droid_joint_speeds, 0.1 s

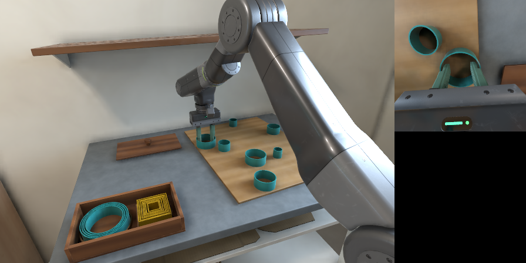R joints -12 57 55 0 68 11, 707 71 31, 0 0 -100, -1 100 0, 41. Torso joints 437. Base. Camera -43 304 437, 88 -23 -42, -28 -96 -5

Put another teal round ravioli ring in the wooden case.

[0.00, 0.00, 0.00, 0.00, 0.00, 0.00, 0.50, 0.000, 0.000, 0.000, 0.00]
